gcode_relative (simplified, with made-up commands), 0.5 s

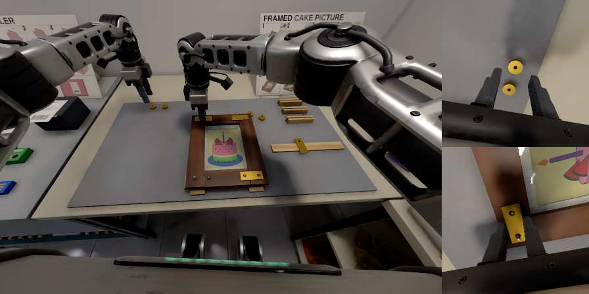R 511 81 56, 0 -1 -100, -100 -9 0, 23. L 608 306 71, 0 0 -100, 100 10 0, 40. Base. Head 2 53. Camera 114 3 408, 60 2 -80, 4 -100 0

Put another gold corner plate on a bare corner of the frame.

T1 G91 G1 X-0.1 Y0.0 Z-0.4 A0.5 B0.0 C0.0 S36.1
